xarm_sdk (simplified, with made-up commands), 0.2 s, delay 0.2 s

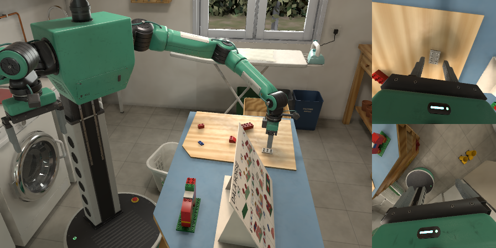R 445 -368 413, 0 0 -100, 0 -100 0, 110. L 631 509 62, -1 1 -100, 46 -89 -1, 49. Base. Camera 1193 -569 840, -62 60 -50, 71 71 -2
right.set_servo_cartesian([445.3, -367.7, 412.6, -180.0, 0.1, 0.0])
right.set_gripper_position(850)
left.set_servo_cartesian([631.1, 509.4, 62.3, -179.4, 0.5, 27.2])
left.set_gripper_position(377)
base.move(0.0, 0.0, 0.0)

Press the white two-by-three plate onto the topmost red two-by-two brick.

right.set_servo_cartesian([445.0, -367.8, 412.6, -179.9, 0.1, 0.0])
left.set_servo_cartesian([632.2, 508.8, 59.2, -179.3, 0.2, 27.0])
base.move(0.0, 0.1, 0.0)
